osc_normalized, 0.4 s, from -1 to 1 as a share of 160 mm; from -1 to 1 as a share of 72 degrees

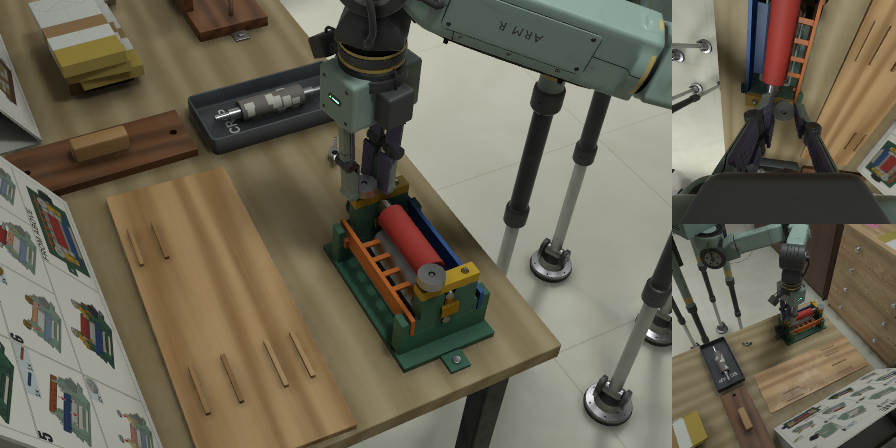R 691 -73 901, 0 0 -100, 98 -21 0, 25. Camera 1224 328 1514, -54 -44 -72, -65 76 2

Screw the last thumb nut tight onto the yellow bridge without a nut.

[-0.001, 0.001, -0.001, 0.000, 0.000, -0.652, 0.81]
